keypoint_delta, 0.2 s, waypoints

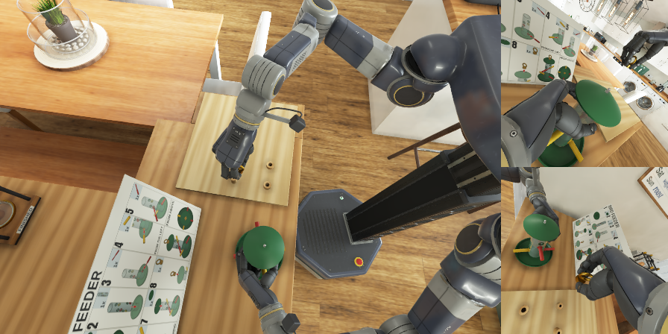R -16 563 255, 1 100 0, -57 0 -82, 14, tips 15 30 124, 24 58 125, 7 59 125, -10 43 56, -22 41 51. L 48 682 74, 28 35 90, 95 0 -30, 51, tips 15 -13 124, 23 -78 125, 6 -79 125, -10 -44 56, -22 -42 50. Base. Camera 829, 2 91 42, 100 -3 0

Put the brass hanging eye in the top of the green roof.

R532510408493500488508499509t501512497i498494498m500494498r500499500l501499501 L500499500487501504513502495t501482498i499508499m500510498r500501500l501500500 B500499500
